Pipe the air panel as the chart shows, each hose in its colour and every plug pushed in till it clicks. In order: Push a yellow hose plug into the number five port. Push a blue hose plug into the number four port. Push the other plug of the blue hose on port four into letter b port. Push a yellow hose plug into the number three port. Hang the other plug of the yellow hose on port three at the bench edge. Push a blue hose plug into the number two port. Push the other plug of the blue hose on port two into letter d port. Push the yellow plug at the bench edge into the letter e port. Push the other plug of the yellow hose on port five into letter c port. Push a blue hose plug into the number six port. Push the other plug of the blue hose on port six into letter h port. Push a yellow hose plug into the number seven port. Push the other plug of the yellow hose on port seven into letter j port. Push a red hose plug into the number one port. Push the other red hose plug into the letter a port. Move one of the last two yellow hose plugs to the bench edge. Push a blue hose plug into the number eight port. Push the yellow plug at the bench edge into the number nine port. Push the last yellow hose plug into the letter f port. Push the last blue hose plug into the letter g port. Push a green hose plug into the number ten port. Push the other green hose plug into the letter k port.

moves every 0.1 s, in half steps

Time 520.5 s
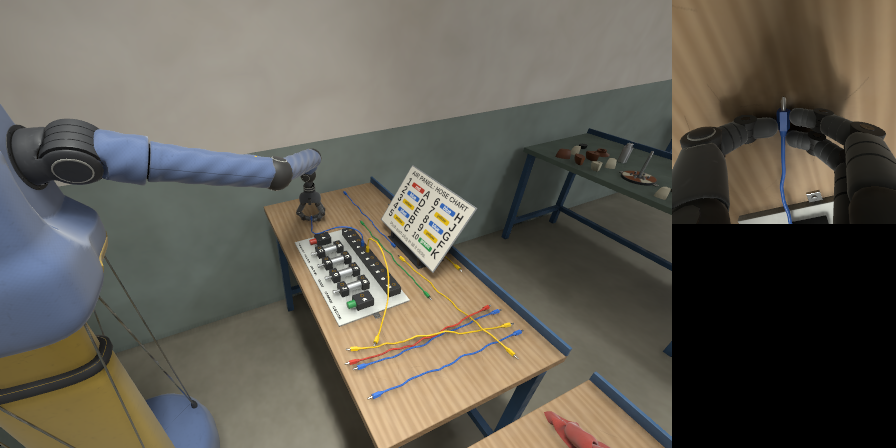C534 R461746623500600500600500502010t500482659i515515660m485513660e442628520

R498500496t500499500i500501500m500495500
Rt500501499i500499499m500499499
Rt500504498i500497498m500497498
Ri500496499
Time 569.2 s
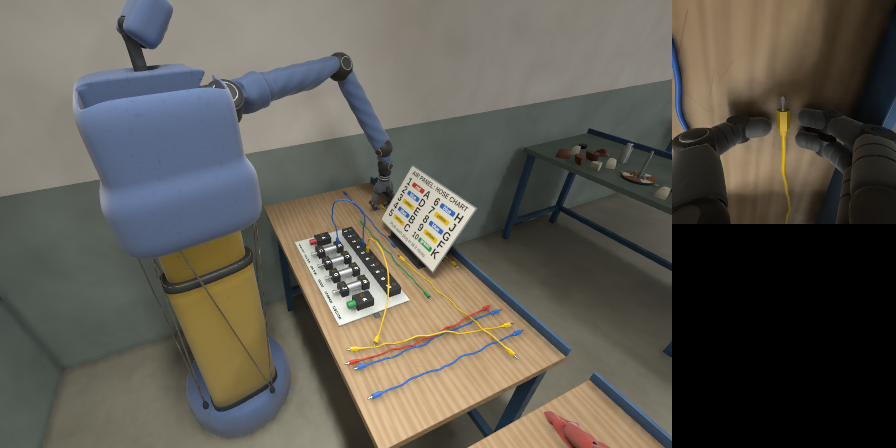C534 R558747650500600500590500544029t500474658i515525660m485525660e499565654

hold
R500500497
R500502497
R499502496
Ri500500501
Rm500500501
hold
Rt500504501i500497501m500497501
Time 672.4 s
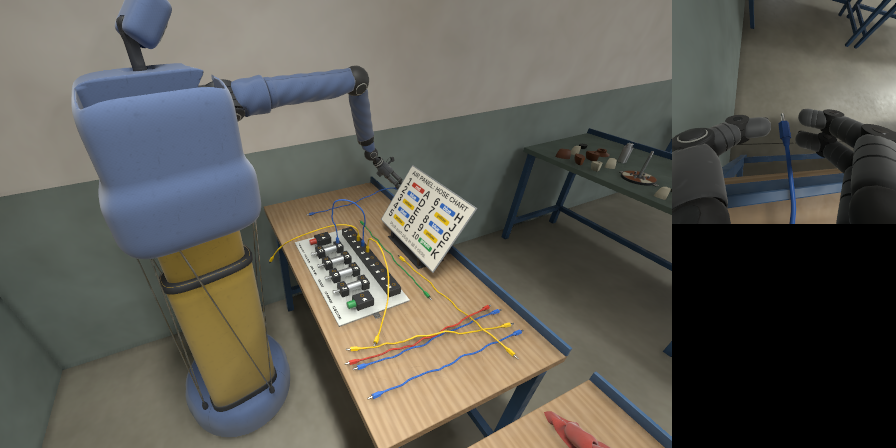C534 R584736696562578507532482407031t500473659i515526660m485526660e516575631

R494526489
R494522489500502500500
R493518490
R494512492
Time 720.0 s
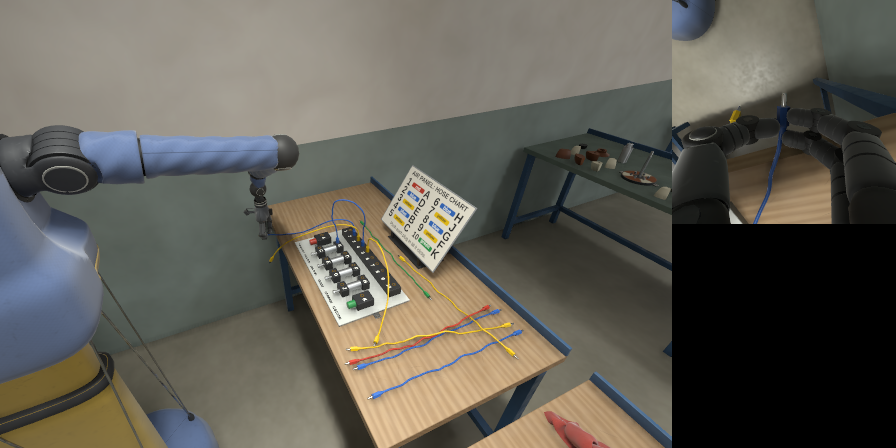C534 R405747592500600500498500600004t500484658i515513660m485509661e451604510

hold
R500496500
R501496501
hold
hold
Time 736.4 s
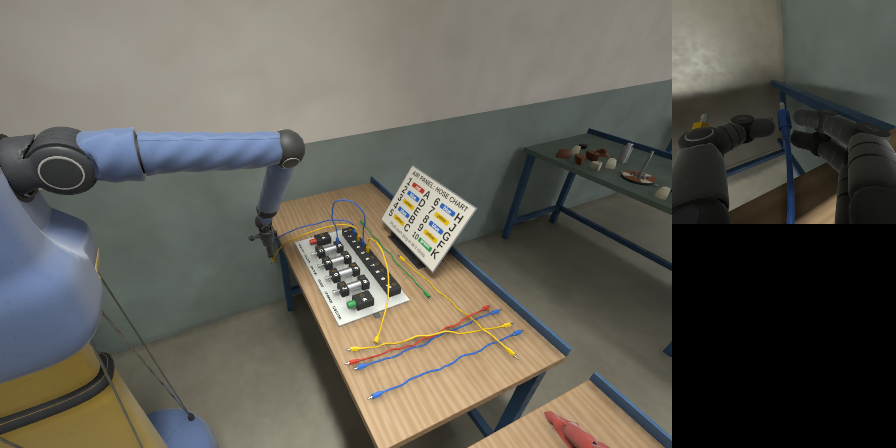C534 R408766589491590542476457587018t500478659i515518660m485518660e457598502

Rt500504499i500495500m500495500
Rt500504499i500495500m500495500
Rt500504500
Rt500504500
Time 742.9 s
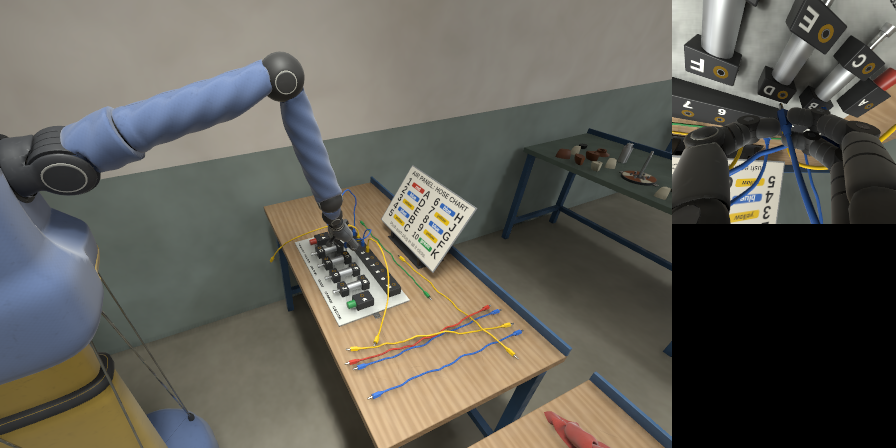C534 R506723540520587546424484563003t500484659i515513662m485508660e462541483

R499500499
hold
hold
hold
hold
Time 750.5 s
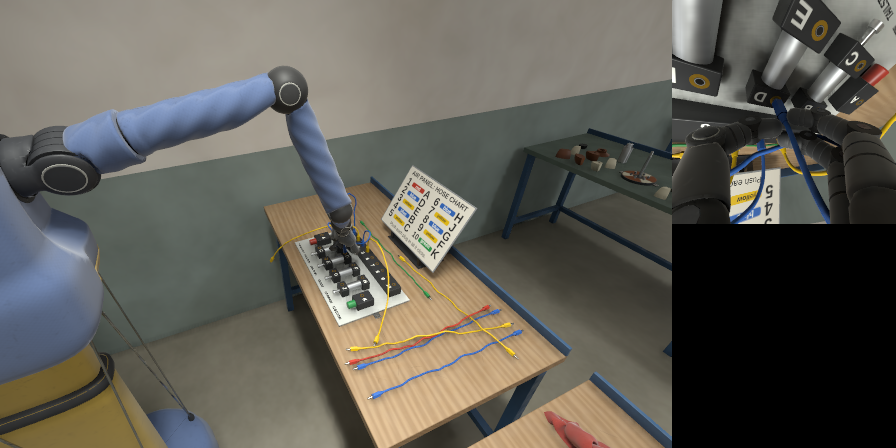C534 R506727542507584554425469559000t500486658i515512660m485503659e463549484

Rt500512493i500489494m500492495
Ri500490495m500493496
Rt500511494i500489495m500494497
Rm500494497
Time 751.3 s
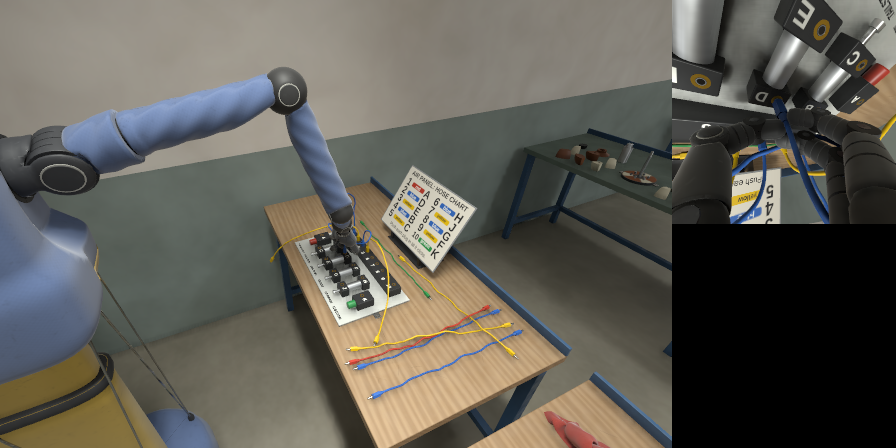C534 R506727542507584554426468559000t500491656i515513659m485500657e463550485

R501526499t500511493m500492495
R501530499t500511493i500485494m500491495
R500528497t500512493
Ri500484494
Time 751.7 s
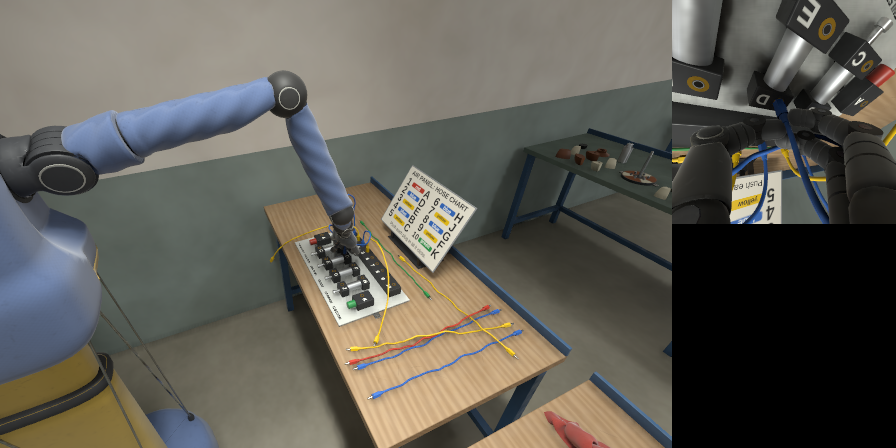C534 R506729542506584554426468559000t500492655i515513658m485500657e463553486

hold
Rt500512493i500483494m500490495
Rt500513492i500483493m500490494
hold
hold
Rt500514491i500482492m500489493
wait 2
R497506497t500515490i500480492m500488493
R499496499
R499494499t500516489i500480490m500487492
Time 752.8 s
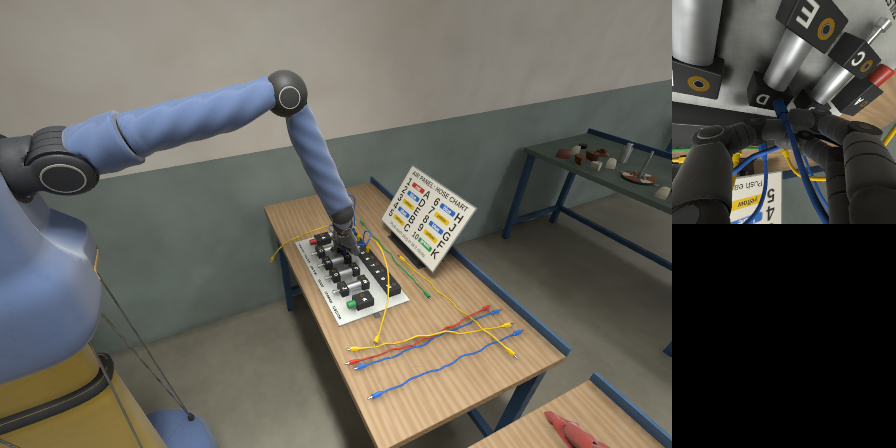C534 R506729542506584553426468559000t500492656i515513659m485500657e463552485

R499492499
R500492497t500517488i500480490
R500494497m500487492
R501500499
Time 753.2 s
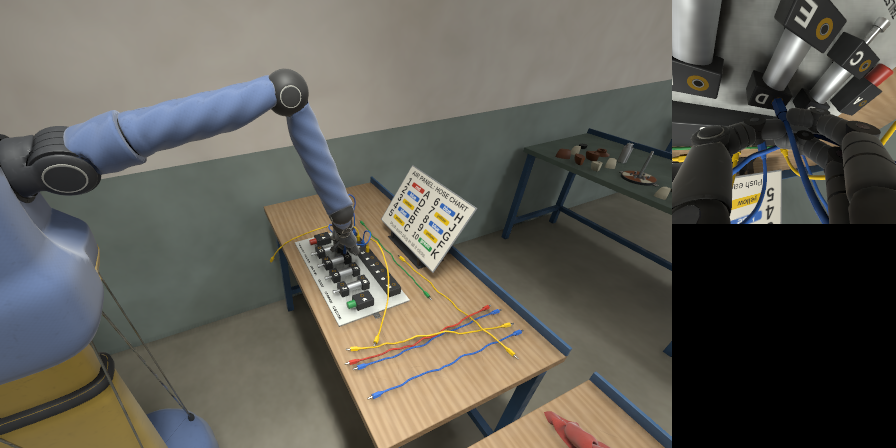C534 R506729542506584554426468559000t500492657i515512660m485499657e463551485

R501508499
R501508499
hold
R501508499
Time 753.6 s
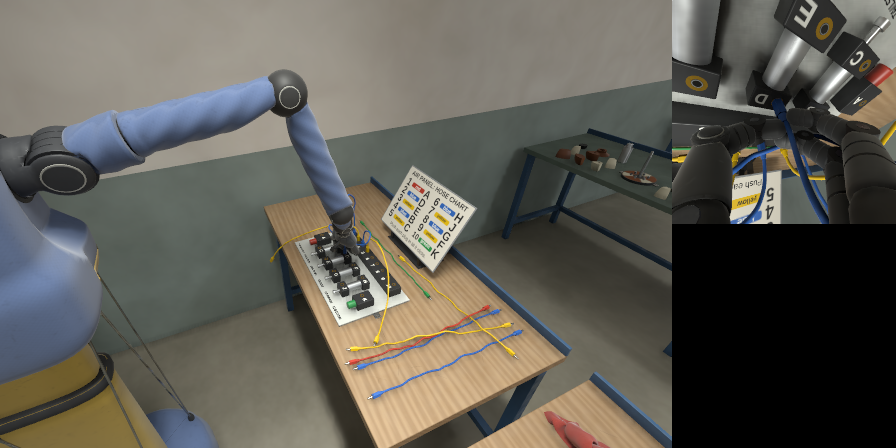C534 R506729542506584554426468559000t500492656i515512660m485499657e463552485

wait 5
Rt500515490i500483491m500490493
Rt500502497i500495496m500504499
Rt500488502i500508500m500515501
Rt500481504i500513501m500520502
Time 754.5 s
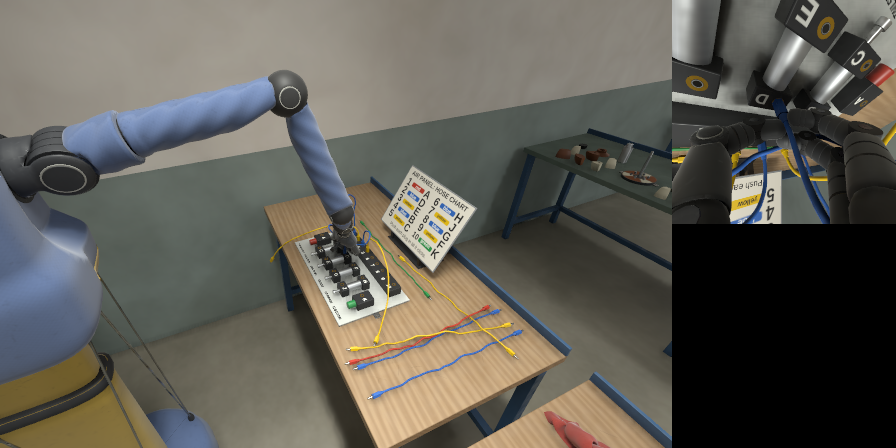C534 R506729542506584553426468559000t500490655i515513658m485504657e463553485

Rt500480505i500514502m500521503
Rt500490501m500521502
Rt500498499i500502500m500516501
Ri500499500m500511501
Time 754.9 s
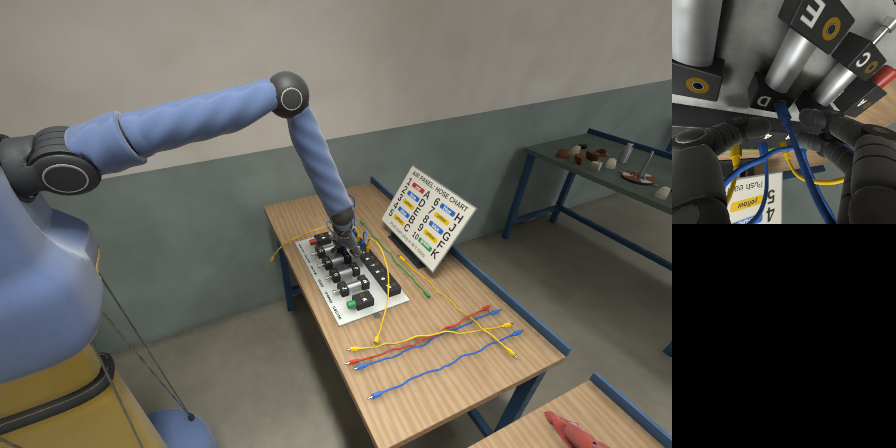C534 R507730542507584554425469559033t500472659i515526660m485529660e463553485

hold
Rm500501500
Rm500498500
Rm500497500
Rm500496500
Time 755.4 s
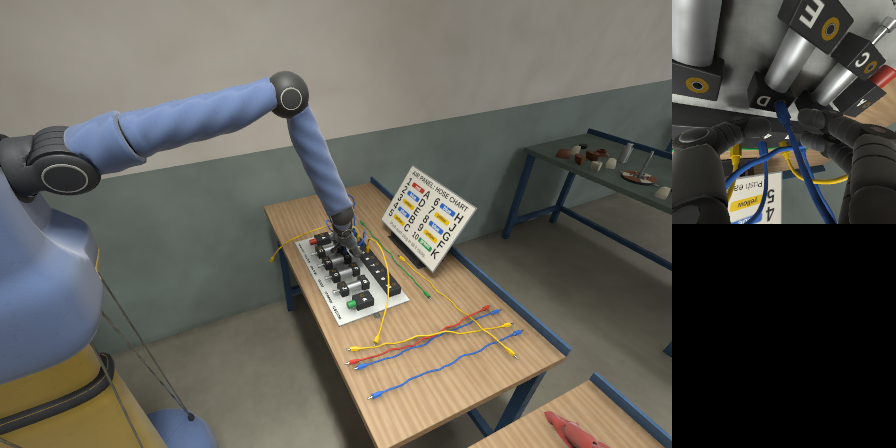C534 R507730542507584554425469559032t500473659i515525660m485531660e463553485

Rm500495500
R497492497m500495500
R496486496
R493476493m500497500
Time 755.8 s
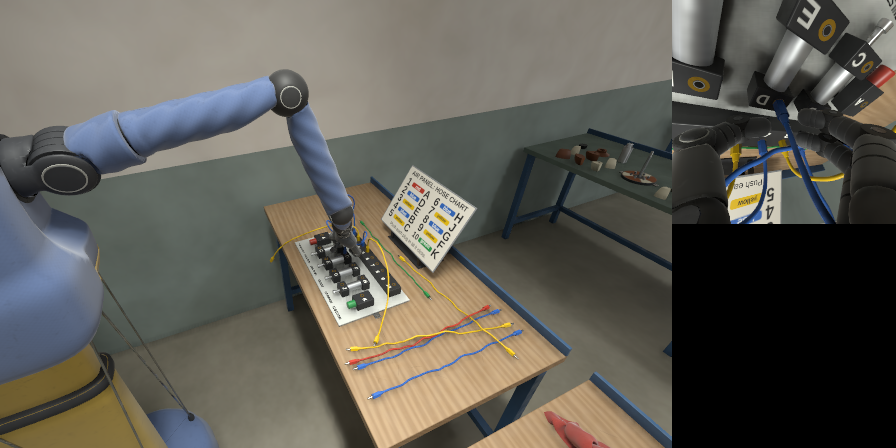C534 R506729542507584554425469559030t500473659i515525660m485526660e463552485

R492468492m500498501
R490460490
R492456492
R493450493
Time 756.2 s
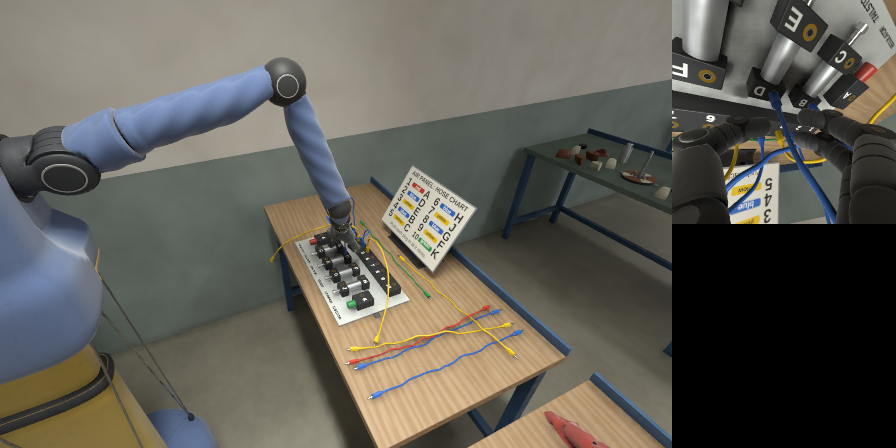C534 R505721540507584554425469559029t500473659i515525660m485524660e462544483

R494450494
R496460496m500501500
R497480497
hold
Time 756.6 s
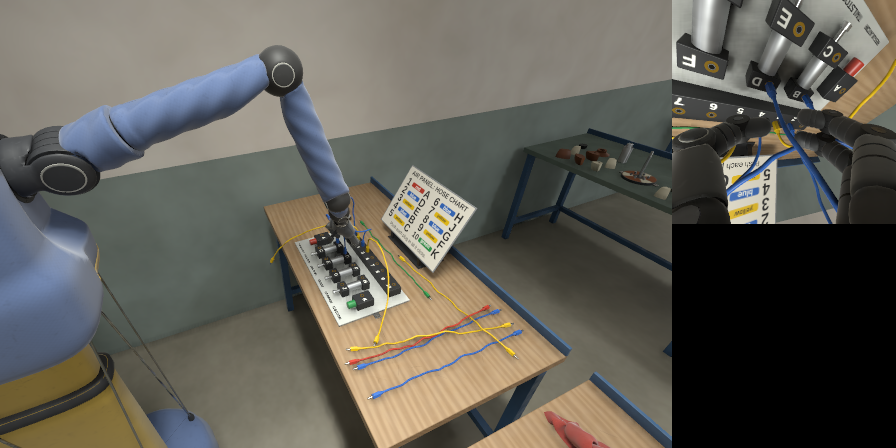C534 R504714540507584554425469559029t500473659i515525660m485524660e461537481

Rm500501500
Rm500502500
R496492496
R489482489
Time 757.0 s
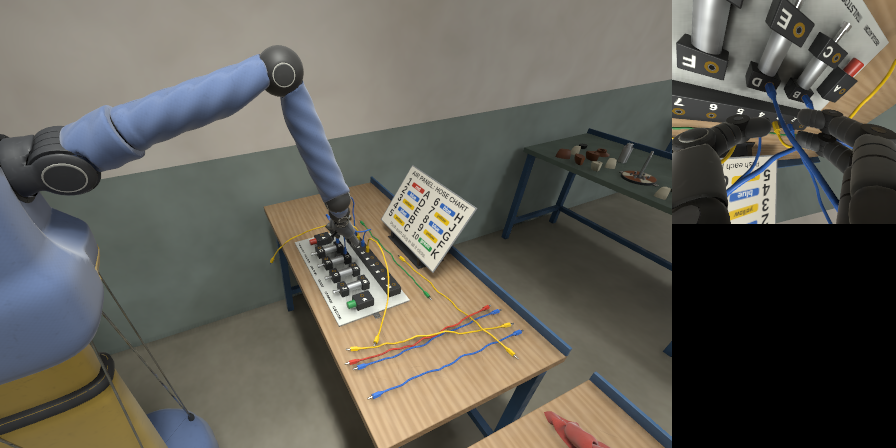C534 R504714540507584554425469559029t500473659i515525660m485525660e461537480

R482468482
R473454473
R466442466497500500500
R459434459487502499500
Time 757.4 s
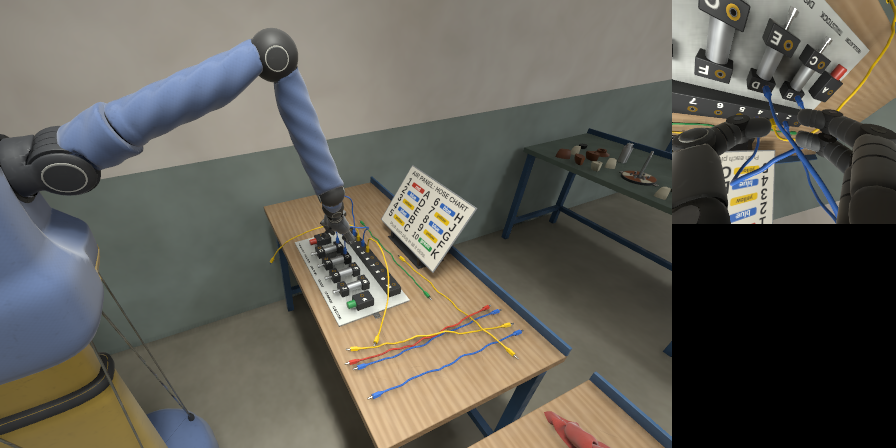C534 R498705534508585552425470560030t500473659i515525660m485526660e459528477

R459430459472502497500
R459430465456502496500m500499500
R463432472451504493500
R470438479453504493500
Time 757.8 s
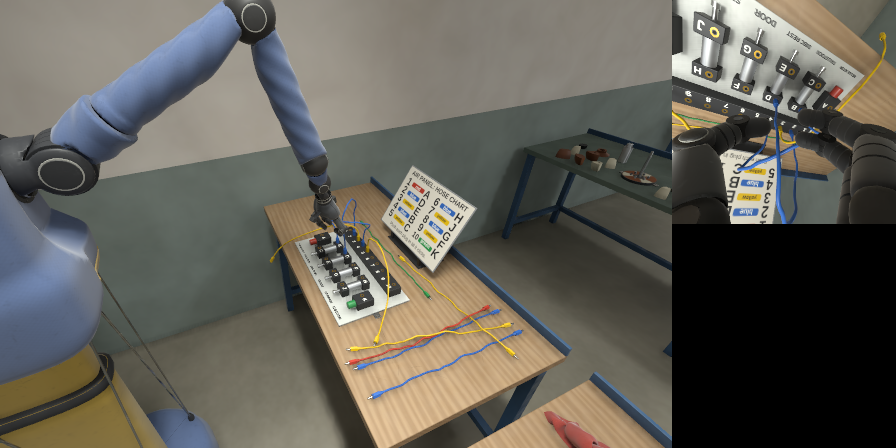C534 R491691526513596527426491567029t500473659i515525660m485525660e447507480

R477448483466502494500
R484462487482502499500
R492472489
R496484490
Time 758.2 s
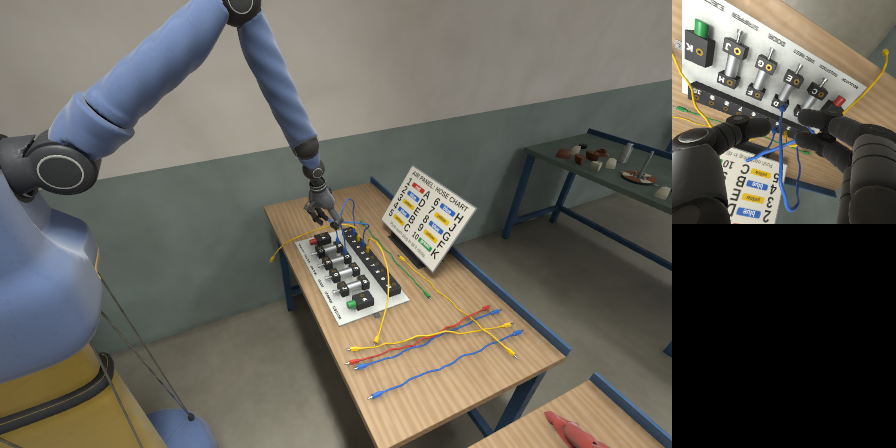C534 R488685523515598515427500568029t500473659i515525660m485525660e440498484

hold
hold
hold
R482502507i500501500m500501500
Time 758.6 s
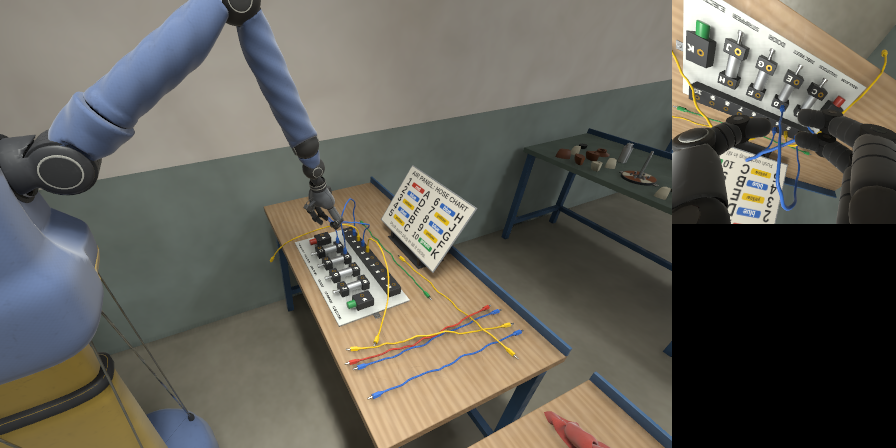C534 R488684523514598515427500568029t500473659i515525660m485525660e439497484

R463506517499502501500
R443512528499506501500
R431518538500512503500e506524525
R414528549500518506500
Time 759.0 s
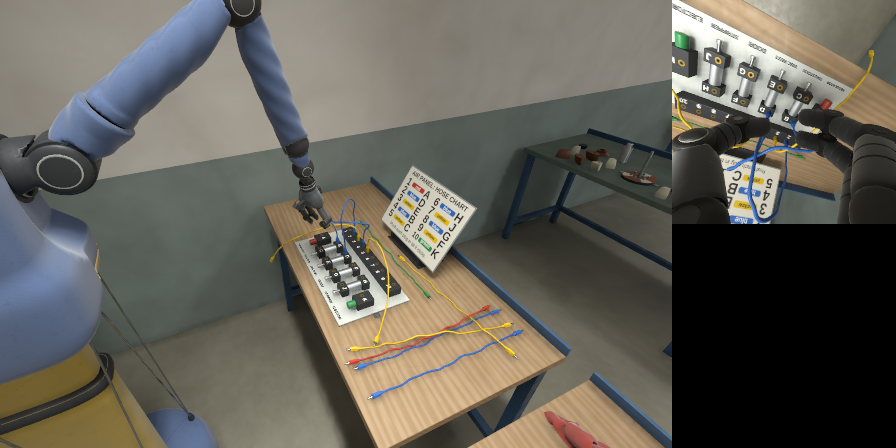C534 R476688530513598514431499572030t500473659i515526660m485526660e439498486

R405534561499522507500
R401540565497526508500
R404542565496530510500
R407546565496532510500e527574538
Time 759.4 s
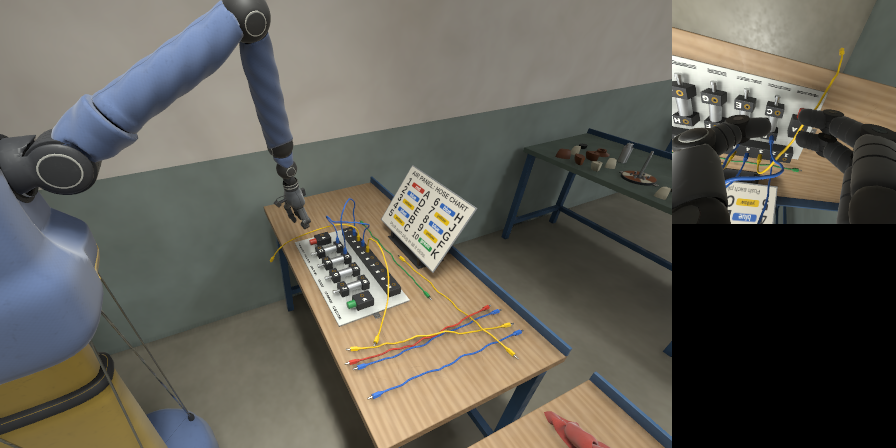C534 R456697544509599509447497585030t500473659i515526660m485526660e443507492

R409548568497532508500e528582540
R412552568497532508500e533594538
R415556568496532507500e535608535
R419562566496530507500e534624537
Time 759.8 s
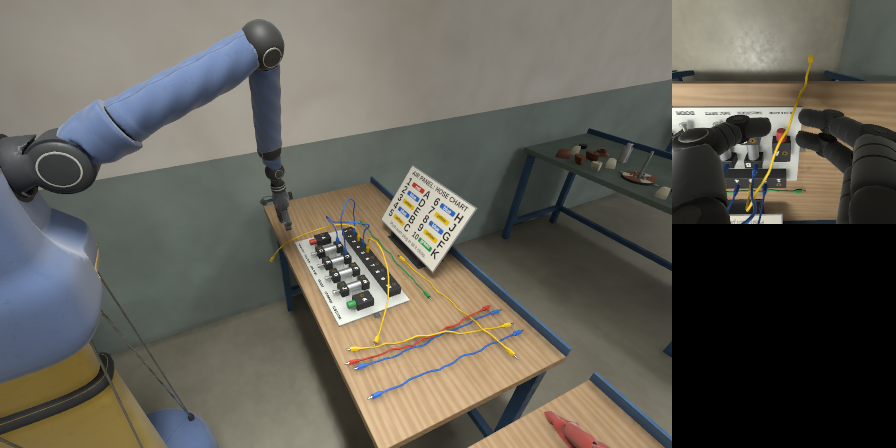C534 R440707557506600505466497594030t500473659i515526660m485526660e448524499

R424566568496530507500
R431570561497526506500
R436572555497522506500
R449572545497518503500
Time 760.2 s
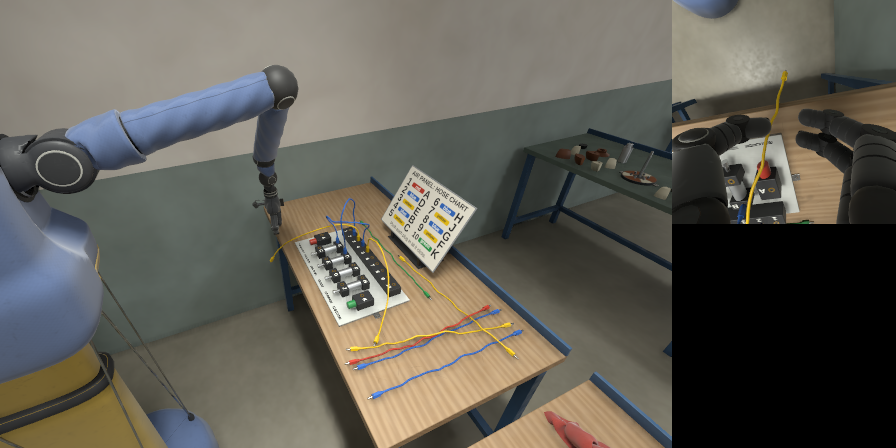C534 R424724571500600500486500599030t500473659i515526660m485526660e455552504

R462570535499514501500
R475560520500510500500
R486544508
R493524501
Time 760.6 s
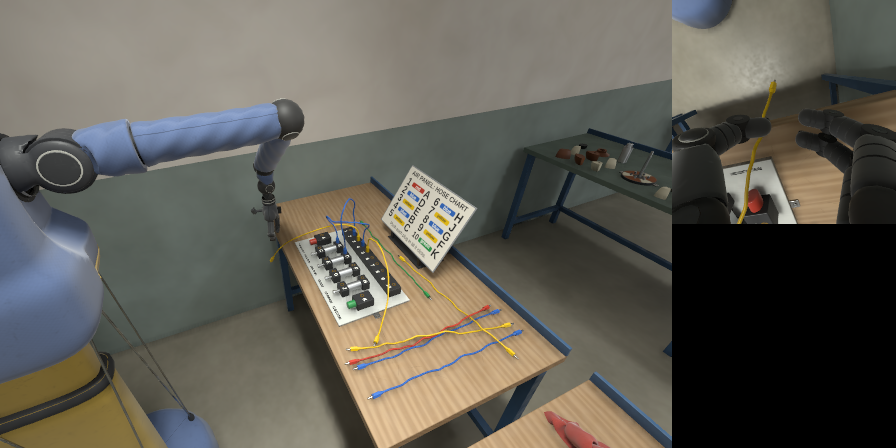C534 R420736576500600499492501600030t500473659i515526660m485526660e458575504

R497508500
hold
hold
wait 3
R500494497
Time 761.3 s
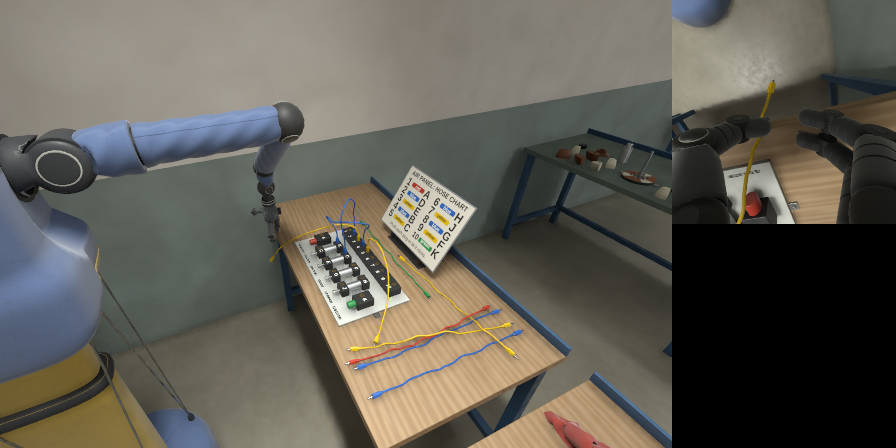C534 R420737576500600500492500600030t500473659i515526660m485526660e458577504

hold
hold
hold
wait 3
R482500487
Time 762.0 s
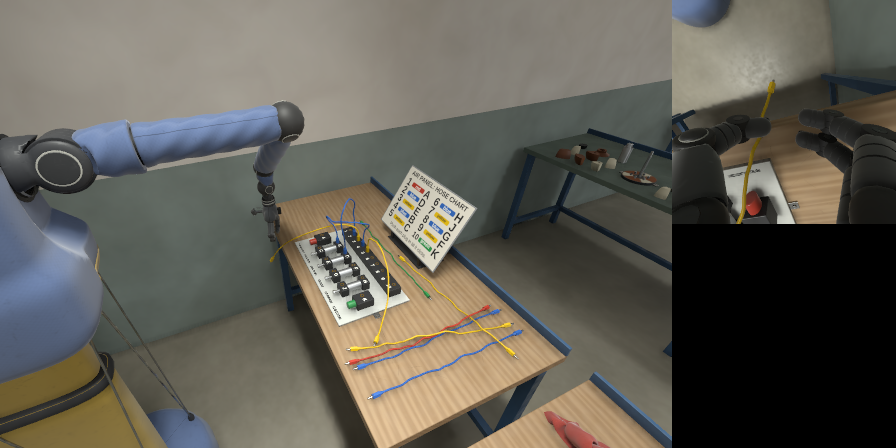C534 R420736576500600500492500600030t500473659i515526660m485526660e458577504

R465508476503500500500
R448524465511500497500
R439538459521500496500
R445558459525500494500
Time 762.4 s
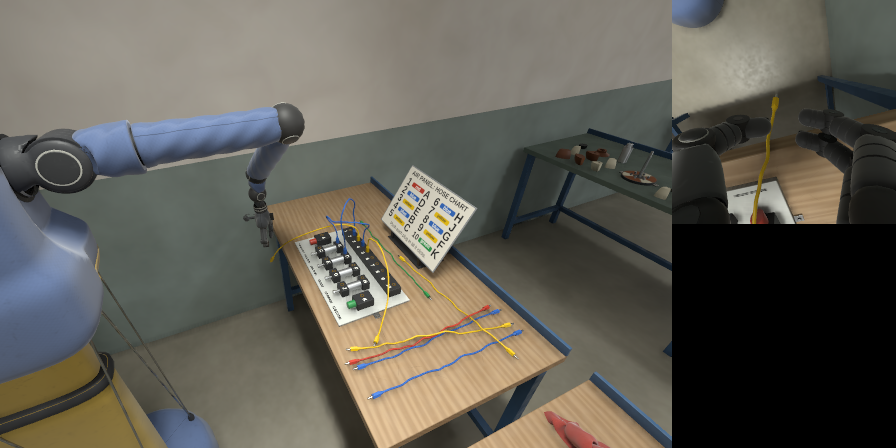C534 R410741570502600507492493599030t500473659i515526660m485526660e458578503

R459572467527500496500
R482586476527500496500
R501584487524500496500
R517568494517500497500
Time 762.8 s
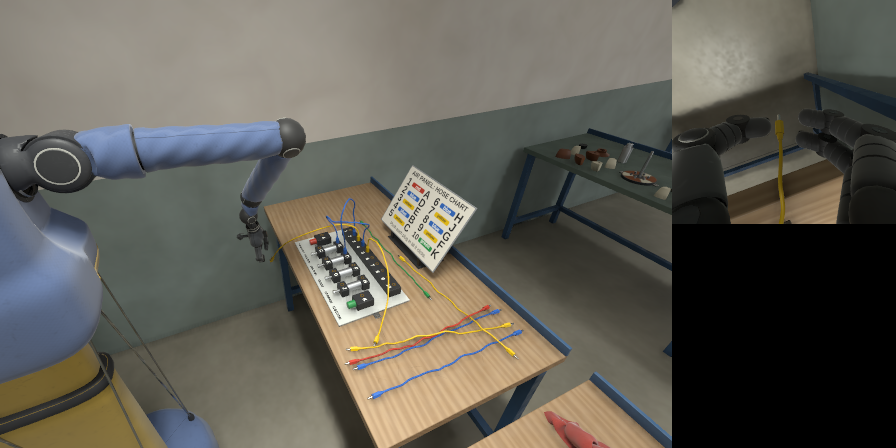C534 R406758566506597523492477597030t500473659i515526660m485526660e458590501

R524544501510500499500
R517520500
hold
hold
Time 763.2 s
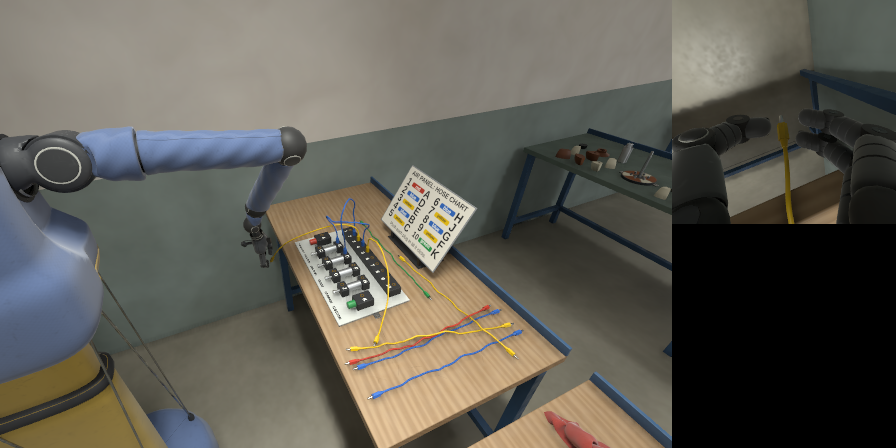C534 R409764567506596527491473596030t500473659i515526660m485526660e459595500

hold
hold
hold
hold
R516504501500502497500
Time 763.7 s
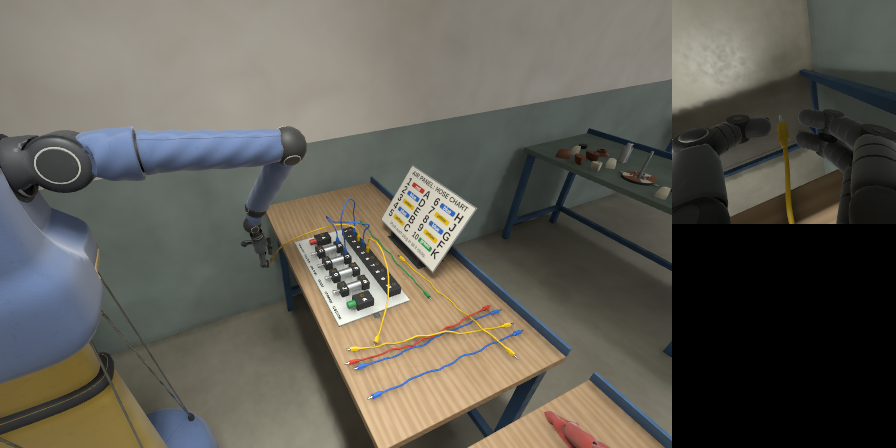C534 R409764567506596528491473596030t500473659i515526660m485526660e459594500

R531510506501504496500
R533512504501504496500
R525508503
R511502500501502499500
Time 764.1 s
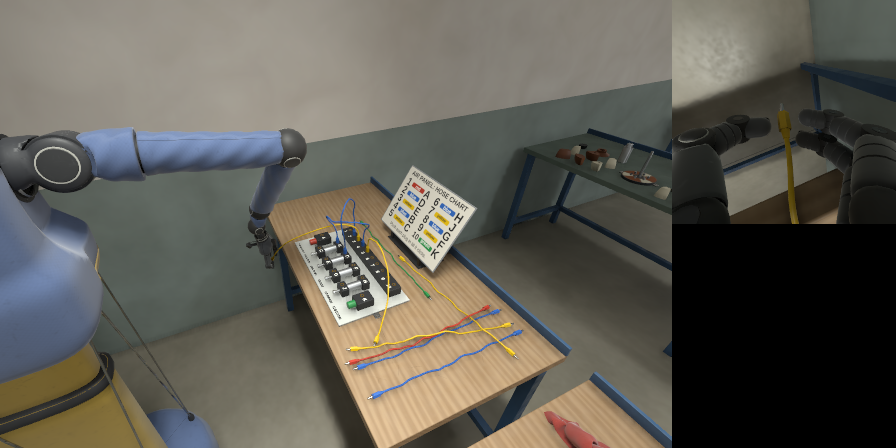C534 R415767568509596528493473596030t500473659i515526660m485526660e459596499

hold
hold
Rt500504500i500496500m500496500
Rt500505500i500495500m500495500
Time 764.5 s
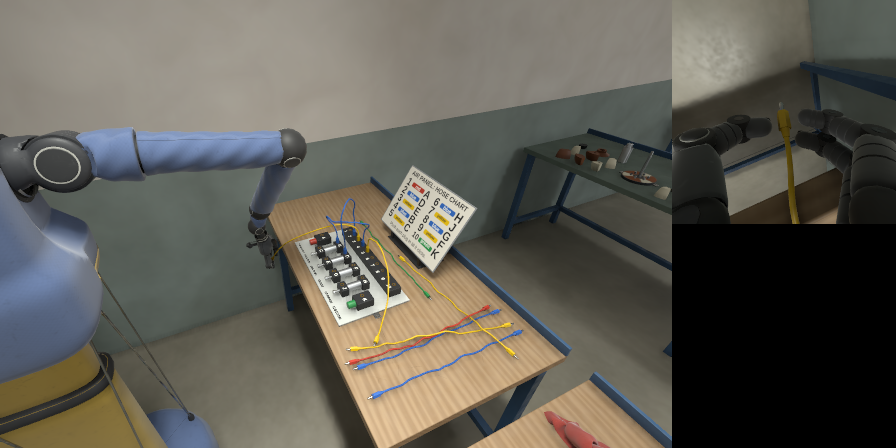C534 R415767568509596528493472596029t500474659i515525660m485525660e459596499

Ri500495500m500495500
Rt500503500i500495500m500495500
Rt500502500i500495500m500495500
Rt500503500i500495500m500495500
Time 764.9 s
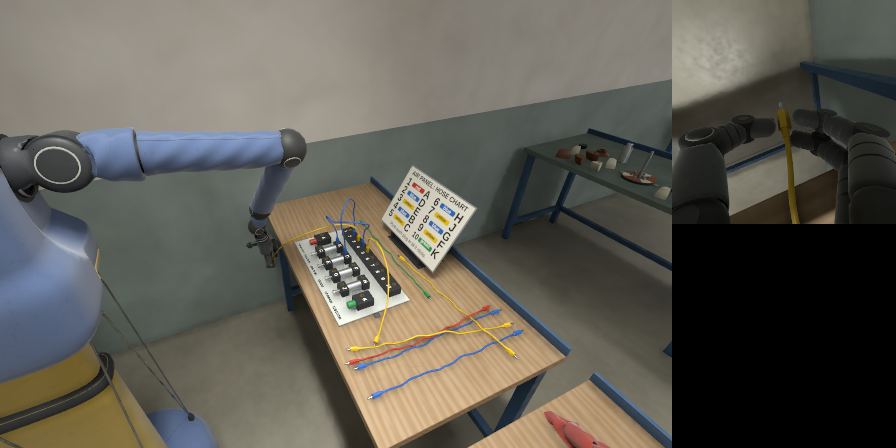C534 R415767568509596528493472596016t500479659i515518660m485518660e459596499

Rt500503500i500495500m500495500
Rt500504500i500495500m500495500
Rt500504500
Rt500504500
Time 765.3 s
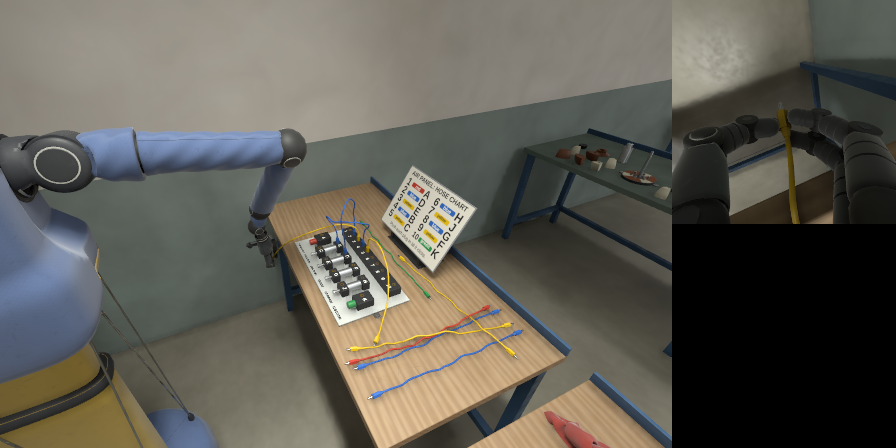C534 R415767568509596528493472596007t500483659i515513660m485513660e459596499

Rt500502498i500498499m500498499
Rt500508494i500492495m500493495
Rt500513491i500487493m500488493
Rt500511493i500488493m500491495
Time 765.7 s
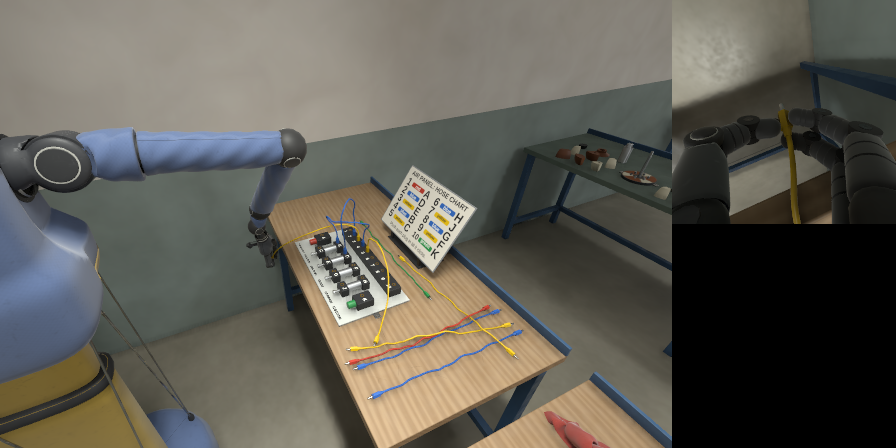C534 R415767568509596528493472596002t500485657i515514661m485505656e459596499

Rt500511494i500487494m500494498
Rt500510495i500488494m500498500
Rt500508496i500489495m500500502
Rt500506497i500490496m500502502
